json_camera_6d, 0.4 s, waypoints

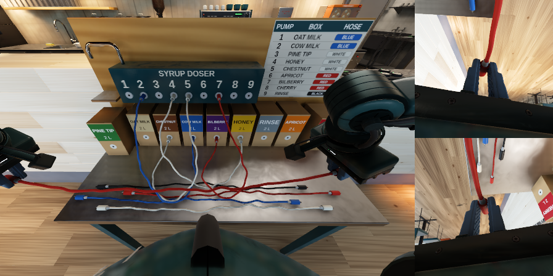R 299 74 316, 49 58 65, -22 -64 74, 14. L -443 92 314, -49 58 65, -22 65 -73, 14. Base. Head 0 41. Camera 1303, 0 -75 -66
{"right": {"position": [0.299, 0.074, 0.316], "rotation": [-0.843, 0.505, 0.187, -0.220, -0.639, 0.737], "gripper": 0.014}, "left": {"position": [-0.443, 0.092, 0.314], "rotation": [0.844, 0.500, 0.192, -0.217, 0.647, -0.731], "gripper": 0.014}, "base": [0.000, 0.000, 0.000], "head": [0.001, 0.721]}

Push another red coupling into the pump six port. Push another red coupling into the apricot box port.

{"right": {"position": [0.299, 0.060, 0.287], "rotation": [-0.837, 0.522, 0.167, -0.250, -0.635, 0.731], "gripper": 0.000}, "left": {"position": [-0.442, 0.079, 0.285], "rotation": [0.839, 0.515, 0.175, -0.243, 0.643, -0.726], "gripper": 0.000}, "base": [0.000, 0.000, 0.000], "head": [0.002, 0.721]}
